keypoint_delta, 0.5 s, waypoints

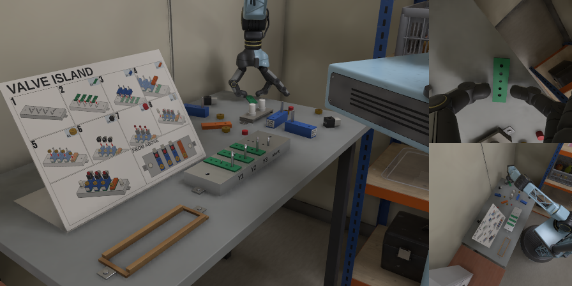R 133 444 1491, 0 100 1, 99 0 17, 31, tips 0 -28 158, 30 125 157, 0 26 160, -30 125 157. Base. Camera 460, 0 39 92, 100 1 0

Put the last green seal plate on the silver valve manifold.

R502512500504501501495501499t500500500i500500500m500500500r500501500 B500500500
